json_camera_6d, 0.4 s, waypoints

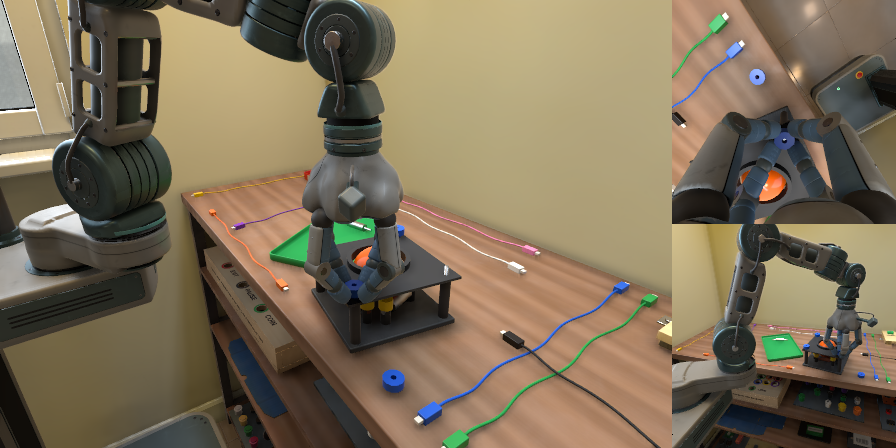R 22 70 478, 3 92 39, -67 -27 69, 19, tips 0 -18 156, 19 0 157, 0 20 157, -18 0 157. Base. Camera 345, -3 -92 -38
{"arm": {"position": [0.022, 0.070, 0.478], "rotation": [-0.742, 0.279, -0.610, -0.670, -0.268, 0.692], "gripper": 0.019, "thumb": [0.000, -0.018, 0.156], "index": [0.019, 0.000, 0.157], "middle": [0.000, 0.020, 0.157], "ring": [-0.018, 0.000, 0.157]}, "base": [0.000, 0.000, 0.000]}

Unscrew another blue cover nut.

{"arm": {"position": [0.022, 0.070, 0.478], "rotation": [-0.947, 0.150, -0.283, -0.319, -0.359, 0.877], "gripper": 0.024, "thumb": [0.000, -0.022, 0.156], "index": [0.023, 0.000, 0.157], "middle": [0.000, 0.023, 0.157], "ring": [-0.022, 0.000, 0.157]}, "base": [0.000, 0.000, 0.000]}
